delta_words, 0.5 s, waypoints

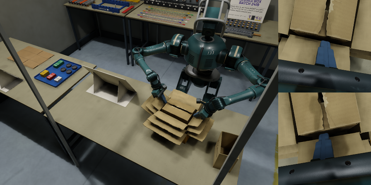R 140 999 947, 43 86 -29, -58 1 -82, 0. L 329 995 811, -42 85 32, 60 -1 80, 0. Base. Camera 1170, -3 69 72, 100 4 0

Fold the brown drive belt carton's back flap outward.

R right 13 up 4 near 3 ccw 1 open 1 L left 7 down 1 away 13 tipnear 1 ccw 1 open 1 B500500500
